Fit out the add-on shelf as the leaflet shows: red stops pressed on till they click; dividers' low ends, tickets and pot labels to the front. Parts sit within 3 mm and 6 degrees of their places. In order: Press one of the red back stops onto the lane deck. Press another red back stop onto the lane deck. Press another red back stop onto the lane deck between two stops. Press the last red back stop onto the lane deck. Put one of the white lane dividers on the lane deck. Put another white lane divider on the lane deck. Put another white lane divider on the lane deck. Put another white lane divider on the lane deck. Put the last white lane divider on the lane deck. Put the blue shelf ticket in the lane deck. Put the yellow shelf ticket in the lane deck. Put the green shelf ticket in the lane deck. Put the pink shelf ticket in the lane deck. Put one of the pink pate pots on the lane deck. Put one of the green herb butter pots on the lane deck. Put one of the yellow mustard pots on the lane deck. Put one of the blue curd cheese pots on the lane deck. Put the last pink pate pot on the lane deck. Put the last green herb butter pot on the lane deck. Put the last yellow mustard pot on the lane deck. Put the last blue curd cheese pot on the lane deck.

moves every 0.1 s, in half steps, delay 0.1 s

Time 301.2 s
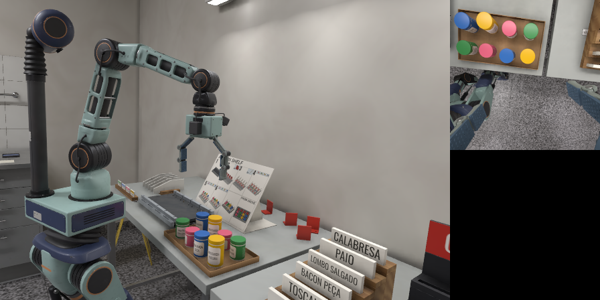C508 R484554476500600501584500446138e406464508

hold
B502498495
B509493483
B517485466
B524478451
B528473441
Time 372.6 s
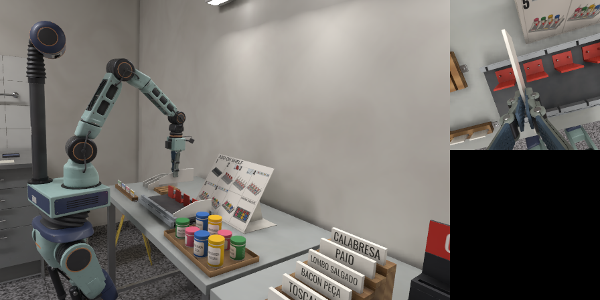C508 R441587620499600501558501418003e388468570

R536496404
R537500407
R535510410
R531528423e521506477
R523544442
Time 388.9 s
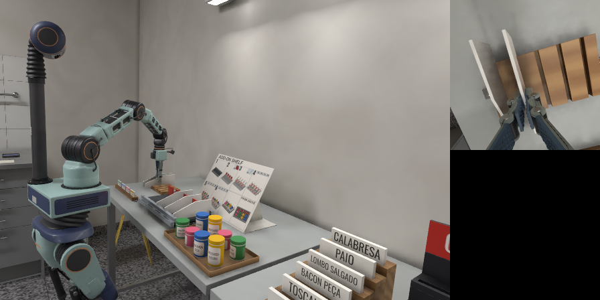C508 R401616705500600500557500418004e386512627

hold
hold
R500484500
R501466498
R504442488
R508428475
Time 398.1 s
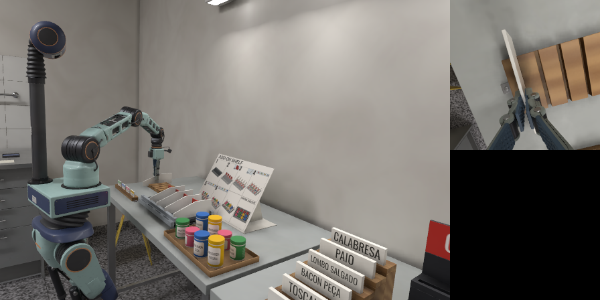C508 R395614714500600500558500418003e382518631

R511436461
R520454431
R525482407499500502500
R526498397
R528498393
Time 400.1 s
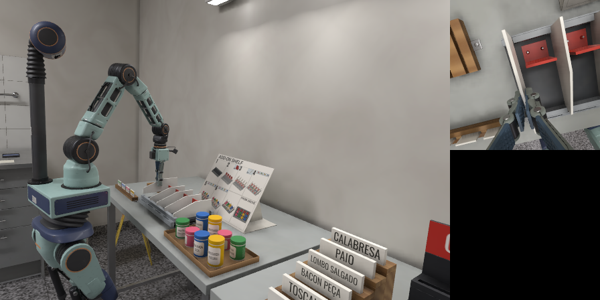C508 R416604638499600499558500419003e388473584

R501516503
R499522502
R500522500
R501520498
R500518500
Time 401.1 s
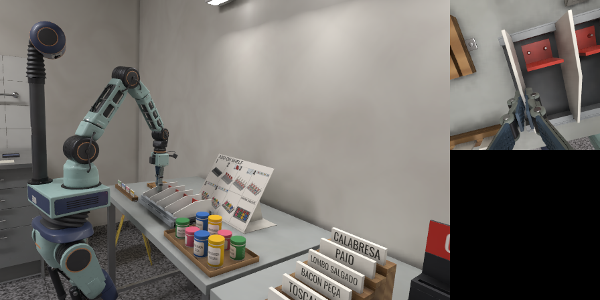C508 R417611639500600499558499419005e390475588

hold
hold
R500496500
R500484500
R499468502500498500500
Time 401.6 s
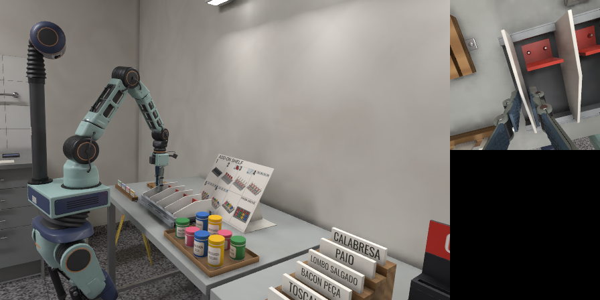C508 R417609639500600499558499419018e389475587

R490442506500490500500
R477426515500480500512
R449450530500462500500
R424484546499444502500
R415506555499436502500
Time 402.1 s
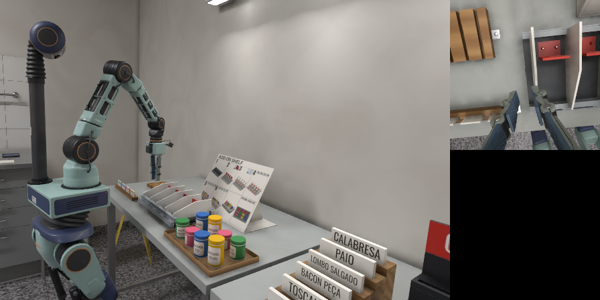C508 R406597645500600499579500438030e383471583

R416512553500436500500
R415514551500436500500
R415514551501436503500
R417514552501436503500
R416512553502436501500
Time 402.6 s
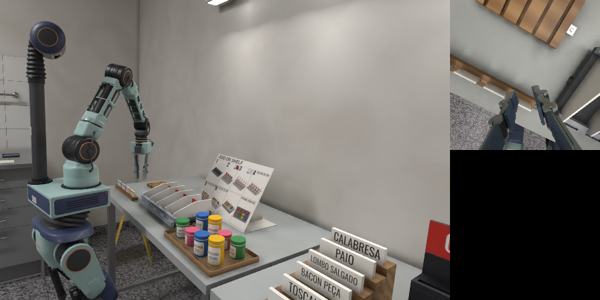C508 R383601659500600498600500496030e381475593

R416512553502438501500
R415512551502436501500
R422514547502438501500
R428516544502444501500e501532546
R451522529501464503500e504528536
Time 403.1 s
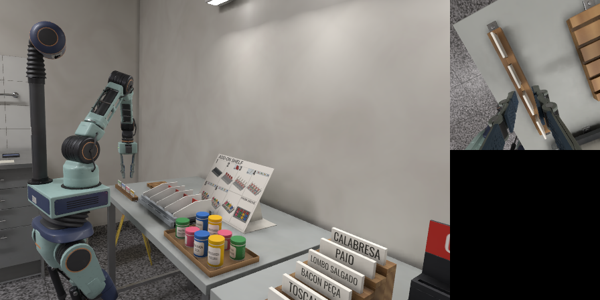C508 R361604673500600499585500552030e380482605

R479526514501484503500e501520523
R494518503e502510510
hold
R500500500500500500500
hold
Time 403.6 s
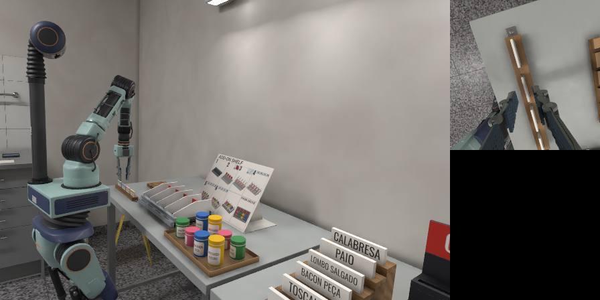C508 R358608675500600499581501559030e380485609

hold
R501508498500500500486
R501518498
R500532500
R499538502
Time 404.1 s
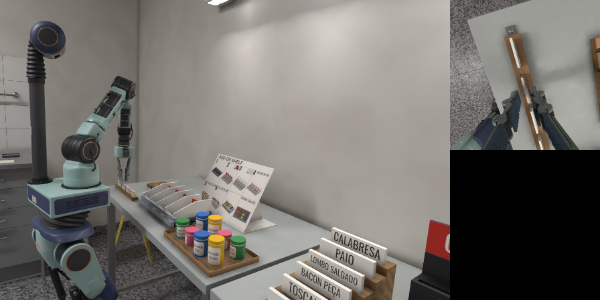C508 R358612675499600499581501559016e380487610

R500532500501502498500
R500522500
hold
R500504500
R500500500
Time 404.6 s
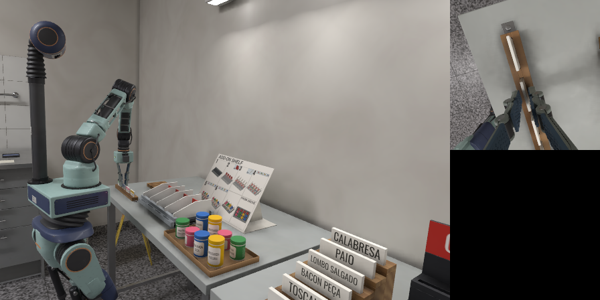C508 R358617675500600499582500558016e379489613

R500500500500500500484
hold
hold
hold
hold
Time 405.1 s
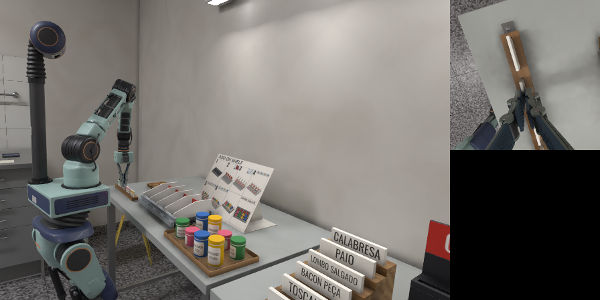C508 R358617675500600499582500558004e379489613

hold
hold
hold
R500486500
R501468498
R506442492
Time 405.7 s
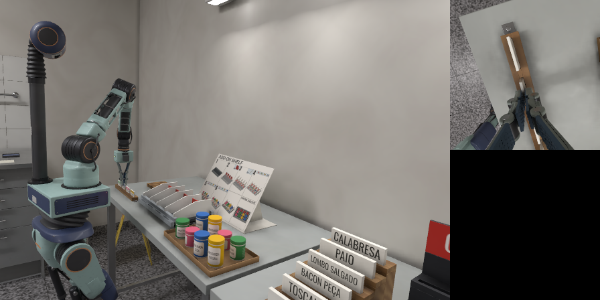C508 R358614675500600499582500558003e379487611

R515424481
R531430457
R547450434
R558476422
R562494419
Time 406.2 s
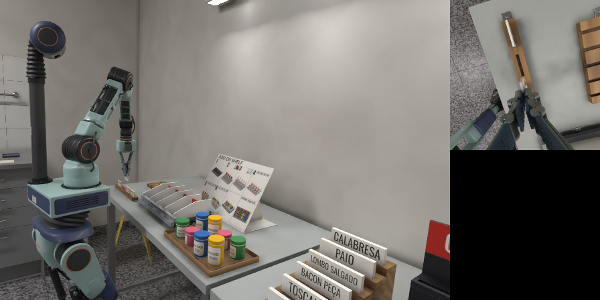C508 R368599661500600500582500558003e381475593

R563504418
R562506415
R561504417
R563504418
R563504418
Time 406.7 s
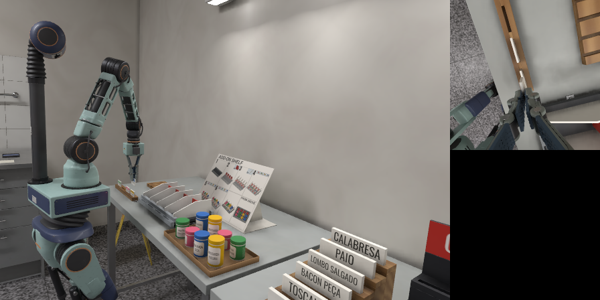C508 R385600638500600500582500558003e381468577

R561504417
R561504417
R564504416
R563504418
R561504417
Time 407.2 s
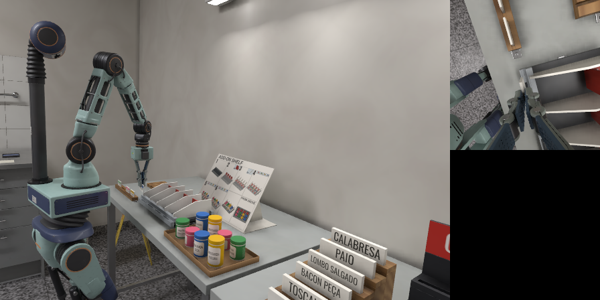C508 R402601615499600500582501558003e379464564

R561504417
R562504415
R563504418
R563504418
R562504415
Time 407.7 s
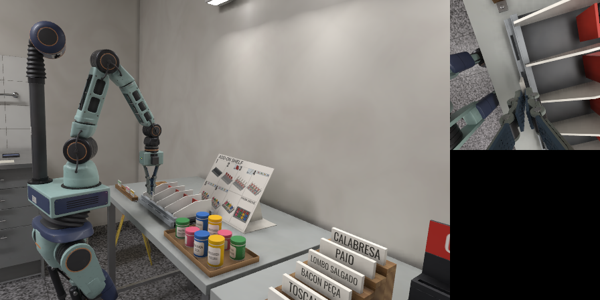C508 R419602593499600500582501558003e379463557

R562504415
R561504417
R562506419
R561510421e535512466
R552516430e539514468
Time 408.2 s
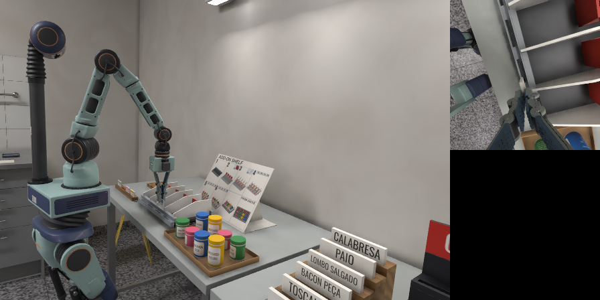C508 R436604570499600500582501558003e387465549

R532522456
R513526484
R503518499
hold
hold
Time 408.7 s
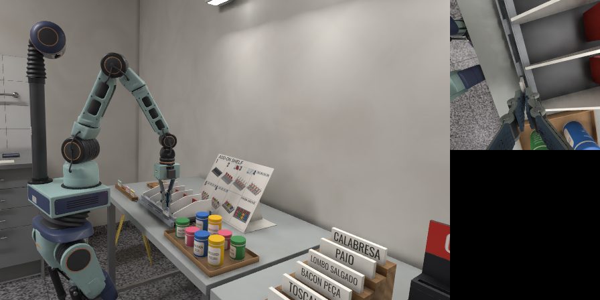C508 R441609564500600500582501558003e393468547

hold
R500510500
R500520500
R500526500
R500522500500498500500
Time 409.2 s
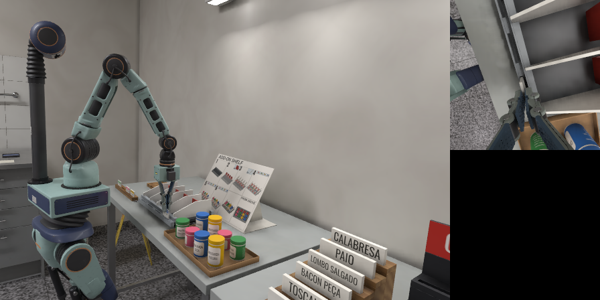C508 R441613564499600500582501558003e396469547

R500512500
R500504500
hold
hold
R500500500500500500510
hold
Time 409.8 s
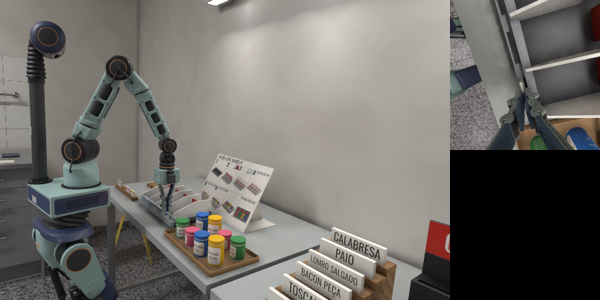C508 R441614564500600500581501558005e398470547

hold
hold
R500492500
R500478500
R493456510
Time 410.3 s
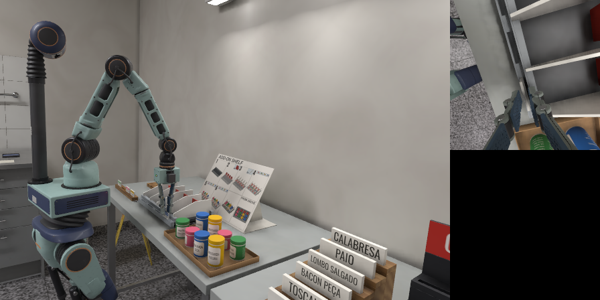C508 R441612564500600500581500558016e396469547

R481436524
R464440547500500500514
R448466570
R439492583
R437502587
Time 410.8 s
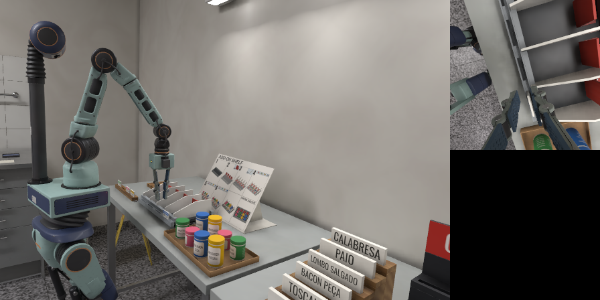C508 R430601579500600499581500558030e380463552

R433506589
R434506588
R435506586
R434506588
R434504588
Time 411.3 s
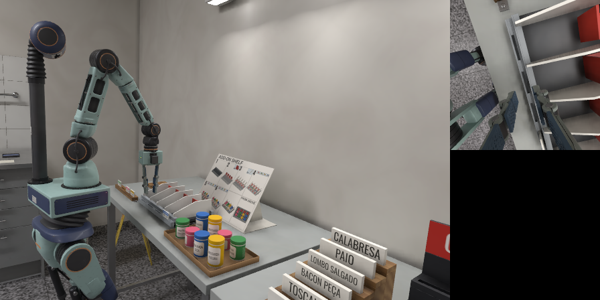C508 R412602602501600499581500558030e378463560

R434504588
R435506586
R435506586
R435506586
R435506586
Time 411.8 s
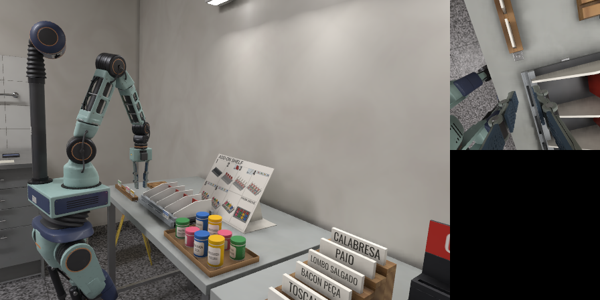C508 R394603626501600499581500558030e382466571

R437506587
R440506581
R452514563
R473524535
R491522513
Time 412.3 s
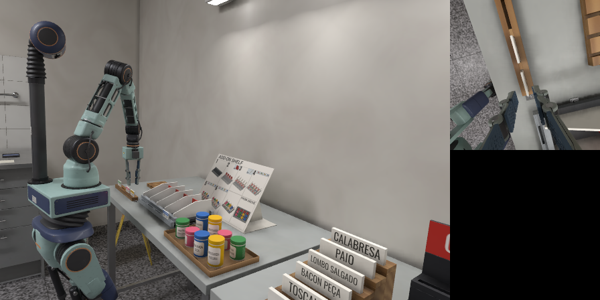C508 R380607644501600498581500559030e384472586

hold
hold
hold
hold
R500508500501500503486e512506502
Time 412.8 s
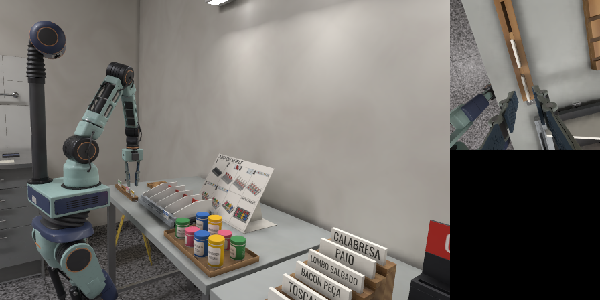C508 R380608644500600499581500559030e384472587

R500518500e515510510
R503532499e512514520
R501538498e509518525
R498534499e509516522
R501522498e504510513
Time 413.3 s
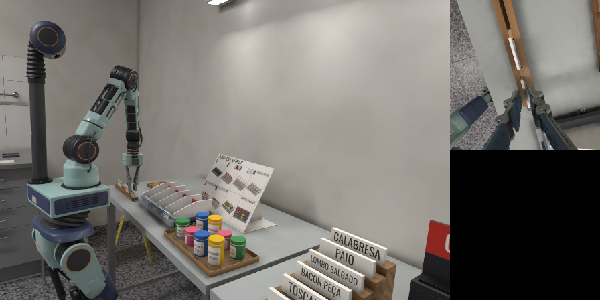C508 R380616644499600499581501559016e388476592

Re501504507
R500502500
hold
R500500500500502500484
hold
